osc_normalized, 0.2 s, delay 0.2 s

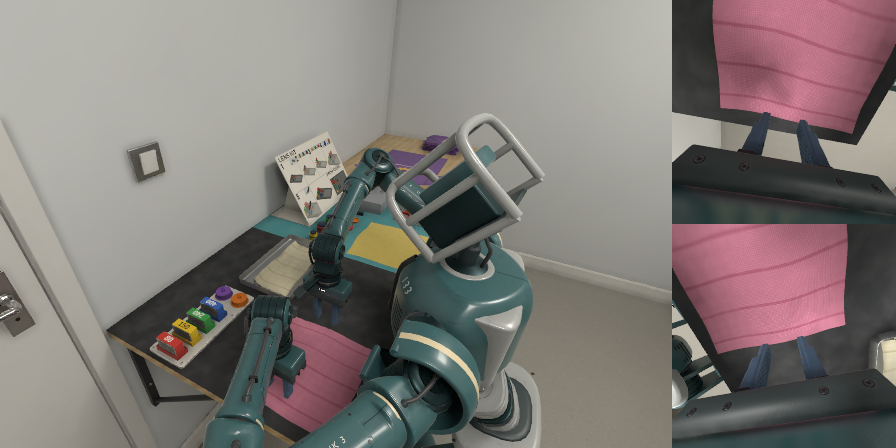R 312 37 74, 1 0 -100, 100 -2 1, 38. L 311 247 65, 1 0 -100, -100 2 -1, 38. Base. Camera 21 581 716, 38 -77 -51, -89 -46 2

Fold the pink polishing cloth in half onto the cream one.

[-0.005, -0.001, -0.011, 0.000, 0.000, 0.000, 0.32, -0.007, 0.004, -0.010, 0.000, 0.000, 0.000, 0.31, 0.000, 0.000, 0.000]
